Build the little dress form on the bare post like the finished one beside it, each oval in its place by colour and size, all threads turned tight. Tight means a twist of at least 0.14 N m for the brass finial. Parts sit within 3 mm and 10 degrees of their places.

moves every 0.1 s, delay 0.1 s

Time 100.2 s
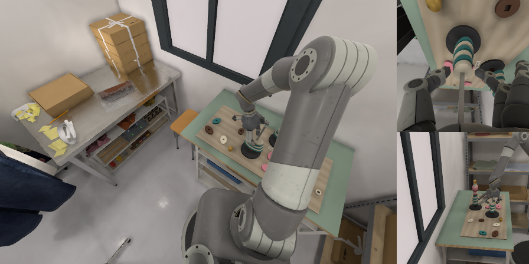C555 R578673366538589476553500585055t500460676i530619662m500538678r470618662e560537317

R470474531503487505500t500499500
R465482538503481507500t500499500
R464497542502478508500r500501499
R463511543502477507500
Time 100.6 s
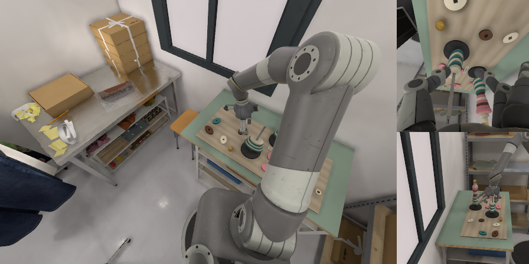C555 R566663379535593487535500594055t500460676i530624657m500538679r470624657e557535315

R463520543502476507500e503521524
R463524542501475508500
R466526540500476510500
R468528539499476512500
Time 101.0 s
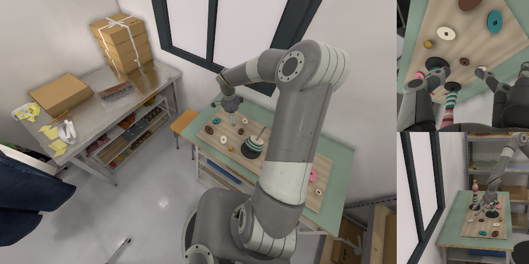C555 R549670398526596499499501600055t500460676i530624657m500538679r470624657e558544325

R470531538498475515500
R475533534497477515500
R482533527498482511500
R487530518499488507500
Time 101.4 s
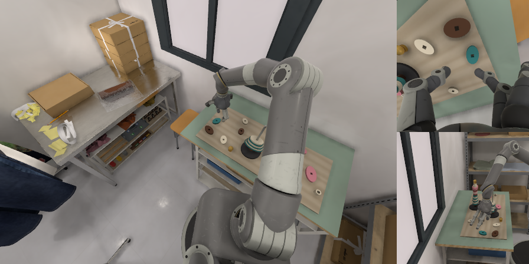C555 R534685416505600501460501591055t500459676i530624657m500538679r470624657e563565340

R493523509500493503500
R498515503
R500507501501499501500
hold
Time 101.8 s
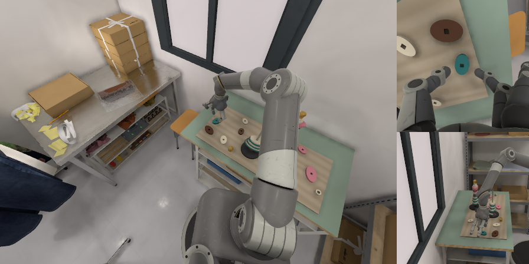C555 R531694420501600500451500587055t500459676i530624657m500538679r470624657e563572343

hold
hold
R500507499
R501515499
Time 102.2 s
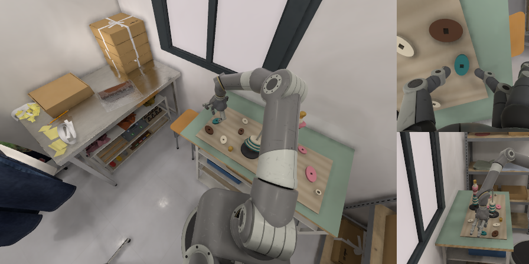C555 R531694420500600500451499587055t500459676i530624657m500538679r470624657e564572344

R501520500500501500500e502513505
R500519500t500504500m500495499e503514505
R500514500t500512500m500488499e501509503
R500508500
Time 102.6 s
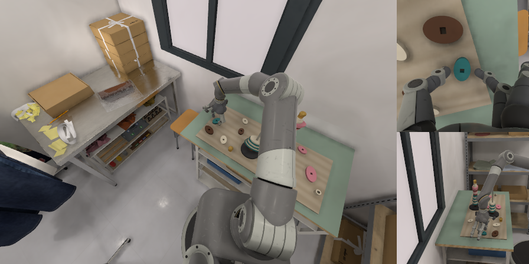C555 R531702420500600500452500587054t500460676i530624657m500537678r470624657e564577345

R500504500t500502500m500497500
Rt500506499i500497503m500494499r500497503
Rt500508498i500493506m500490497r500494505
Rt500509498m500489497r500493506
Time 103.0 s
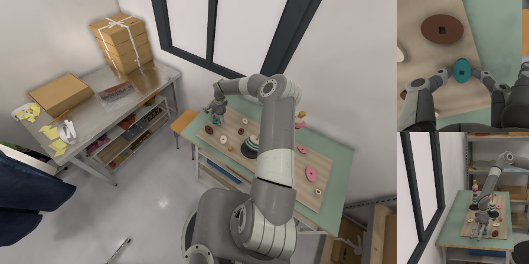C555 R531703420500600500452500588041t500465676i530624658m500529678r470624657e564578346

Rt500510498i500492506r500492506
Ri500492506r500492506
R500503501i500492506r500492506
R500497500i500492505r500492505
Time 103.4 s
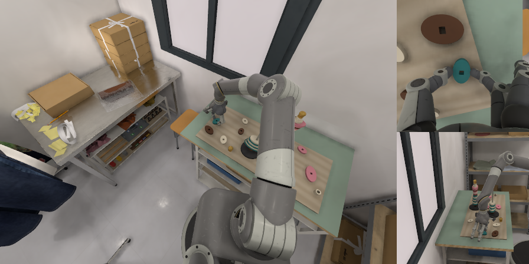C555 R531703420500600499452501588038t500465676i530615665m500527677r470615664e564578346

R502489499i500492505r500492505
R507475494501501501500i500494504r500492505
R511463487501503501500i500493504m500490497r500492505
R517452482500505500500i500495503r500492504
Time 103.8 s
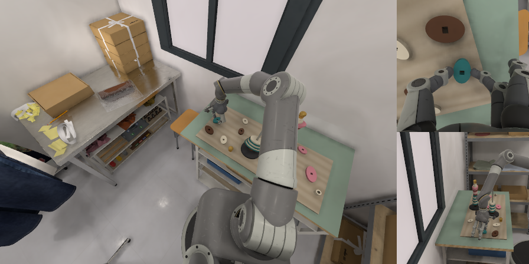C555 R532698419500600500452500588038t500467676i530605671m500528677r470605671e566573343

R521447477499505500500i500498501r500493503
R525445474499506500500i500498501m500489497r500495502e516457464
R527445471499508500500e515458461
R527447471499510500500e510460459
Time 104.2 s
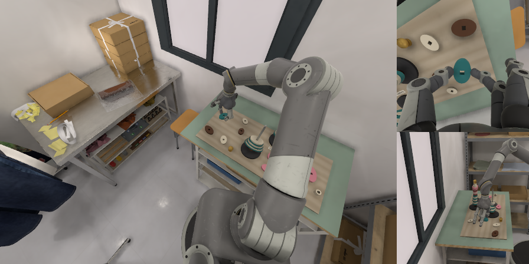C555 R541675409500600501459499591038t500467676i530601674m500528677r470597675e572554330

R527448471499511500500
R528449470498511500500
R530449469498511500500
R531452467498509500500
